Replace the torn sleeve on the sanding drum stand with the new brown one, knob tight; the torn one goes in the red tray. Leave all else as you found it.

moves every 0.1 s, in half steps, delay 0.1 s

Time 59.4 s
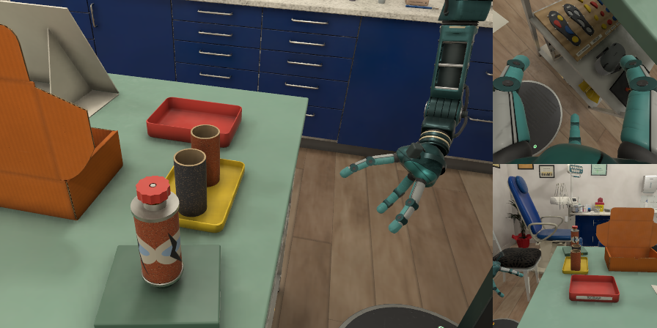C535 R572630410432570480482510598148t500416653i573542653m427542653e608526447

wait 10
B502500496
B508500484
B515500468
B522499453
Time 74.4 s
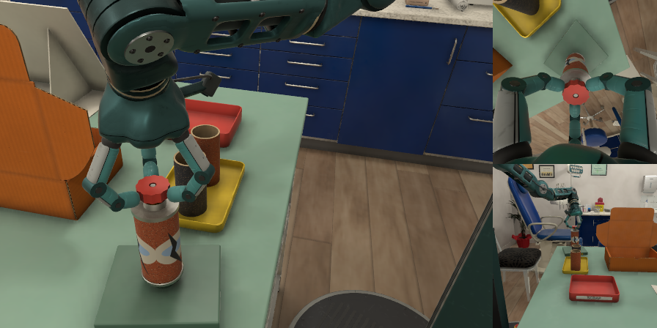C535 R475576343500600500523500403037t500474636i524514636m477513636e531513367

R501500498500412500500t500504498i493496496m507496497
R500498500500392500500m505497498
R500498500500388500500i493496496m505497497
R501498503500388500500t500504498i492495495m507496496
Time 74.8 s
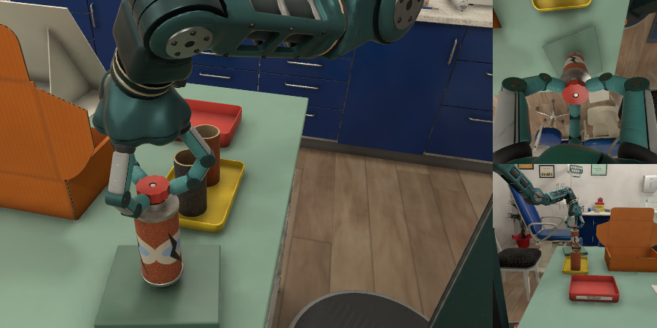C535 R475576343501600500576499435034t500475635i523513636m479512635e538523371

R501498503499388502500t500505498i491495495
R501498503499388502500m508495496
R501498503499396502500
R499498502499436502500
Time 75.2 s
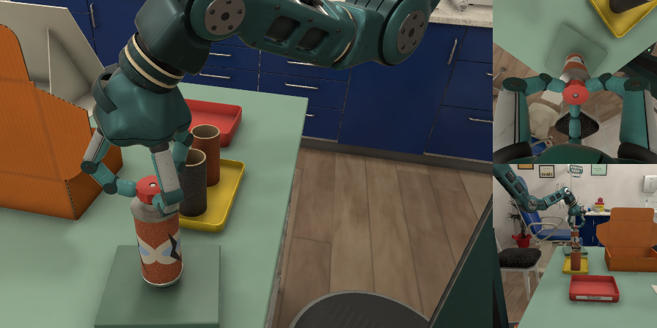C535 R475576343500600500599500512033t500476635i522513636m479512635e545533381

R498498503500476500500
hold
hold
R499498502498498499500t500503498i494496496m506497496
